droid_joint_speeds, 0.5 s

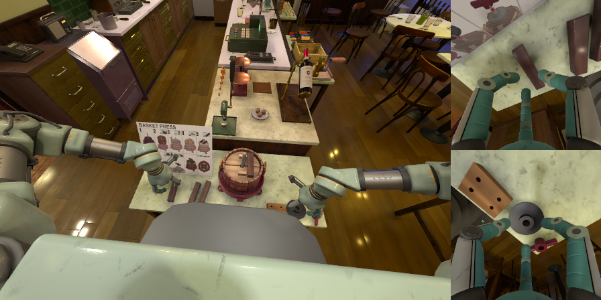R joints 76 55 -125 121 -144 67 -47, 328 -283 715, 0 0 -100, 31 -95 0, 59, tips 0 -37 146, 33 19 146, -32 19 146. L joints 79 53 -125 116 -137 64 -32, 361 287 717, 0 0 -100, 1 -100 0, 33, tips 0 32 146, 18 -11 146, -18 -10 146. Torso joints 363. Base. Head 5 54. Camera 98 7 1388, 58 6 -81, 9 -100 0

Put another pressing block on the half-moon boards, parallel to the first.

[0.00, 0.00, 0.00, 0.00, 0.00, 0.00, 0.00, 0.59, 0.000, 0.000, 0.000, 0.000, 0.000, 0.000, 0.000, 0.000, 0.000, -0.04, -0.02, 0.01, -0.04, -0.01, -0.03, 0.01, 0.58, 0.000, 0.012, 0.001, 0.030, -0.016, 0.000, -0.027, -0.017, 0.000, 0.000, 0.000, 0.000, 0.000, 0.00, 0.00]
